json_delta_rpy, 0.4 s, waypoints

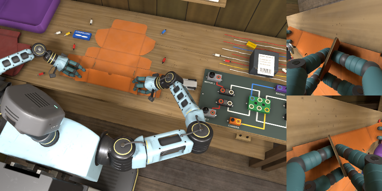R 448 -160 45, -3 79 -62, -5 61 79, 0, tips 17 -5 128, 19 8 129, -19 21 135, -19 9 123. L 448 148 47, -3 -79 -62, 4 62 -79, 0, tips 17 1 127, 19 -9 132, -19 -21 135, -19 -11 121. Base. Camera -64 -378 1181, 38 14 -91, 26 -96 -4

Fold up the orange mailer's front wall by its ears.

{"right": {"position": {"x": -18.4, "y": -2.7, "z": 1.5}, "rotation": {"roll": -13.0, "pitch": -24.4, "yaw": 26.4}, "thumb": {"thumb_x": 1.8, "thumb_y": 21.1, "thumb_z": -11.9}, "index": {"index_x": 0.0, "index_y": -32.7, "index_z": -23.3}, "middle": {"middle_x": 0.0, "middle_y": -50.1, "middle_z": -33.5}, "ring": {"ring_x": 0.0, "ring_y": 15.5, "ring_z": -13.2}}, "left": {"position": {"x": -20.8, "y": 3.6, "z": 1.2}, "rotation": {"roll": 13.3, "pitch": -24.5, "yaw": -27.0}, "thumb": {"thumb_x": 2.1, "thumb_y": -18.6, "thumb_z": -10.2}, "index": {"index_x": -1.0, "index_y": 39.3, "index_z": -29.4}, "middle": {"middle_x": 0.0, "middle_y": 49.7, "middle_z": -32.9}, "ring": {"ring_x": 0.0, "ring_y": -13.0, "ring_z": -11.3}}, "base": {"forward": 0.1, "left": -0.1, "turn_left": 0.0}}
